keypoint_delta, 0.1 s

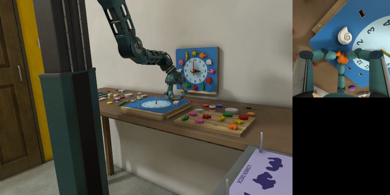R 142 285 1151, 0 100 0, -94 0 34, 30, tips 0 -23 136, 20 12 136, -20 12 136. Base. Camera 325, -1 22 97, 100 6 0

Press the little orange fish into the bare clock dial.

R500501500487500505514500495t500506497i491495494m509495495 B500500500
